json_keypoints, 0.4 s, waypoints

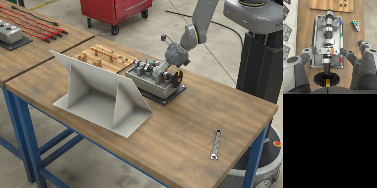R 537 11 923, 21 -53 -82, -91 -41 4, 74, tips 0 -55 176, 30 94 177, 0 42 178, -30 94 176. Base. Camera 1258 1239 1803, -36 -73 -58, -89 45 -1
{"arm": {"points": [512.6, 75.2, 1021.2, 580.0, 30.2, 921.1, 494.7, -8.1, 924.7], "thumb": [0.0, -55.0, 176.0], "index": [30.3, 94.1, 176.6], "middle": [0.0, 42.0, 177.9], "ring": [-30.3, 94.0, 176.5]}, "base": [0.0, 0.0, 0.000]}

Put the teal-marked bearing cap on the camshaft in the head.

{"arm": {"points": [504.3, 61.9, 1049.4, 578.3, 27.0, 948.9, 492.7, -19.6, 949.4], "thumb": [0.0, -57.1, 177.0], "middle": [0.0, 43.9, 177.9]}, "base": [0.1, 0.0, 0.000]}
